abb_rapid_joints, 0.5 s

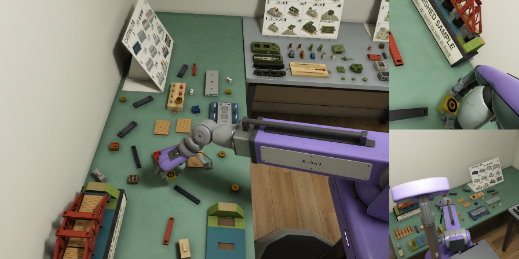R joints 20 75 30 27 -45 -58, 625 -138 71, 6 -13 -99, 93 37 1, 26, tips 15 25 122, 23 66 123, 6 66 123, -8 29 64, -17 31 57. Torso joints 702. Base. Camera 520 446 975, 3 -66 -75, -100 -7 2
MoveAbsJ [19.8,75.2,30.3,26.9,-44.5,-58.1], vmax, fine, tool0;
g_MoveTo 25.5;
Set_thumb [15.0,25.5,121.9];
Set_index [23.4,66.4,123.0];
Set_middle [6.3,65.6,123.2];
Set_ring [-8.0,28.8,64.3];
Set_little [-17.0,30.9,56.5];
Set_torso [701.6];
Set_base [0.0,0.0,0.0];

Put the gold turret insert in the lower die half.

MoveAbsJ [34.3,75.3,30.3,34.8,-53.9,-77.4], vmax, fine, tool0;
g_MoveTo 11.0;
Set_thumb [15.7,38.2,118.1];
Set_index [22.7,60.4,121.8];
Set_middle [6.4,58.8,120.5];
Set_ring [-8.6,29.2,63.0];
Set_little [-16.8,31.2,57.5];
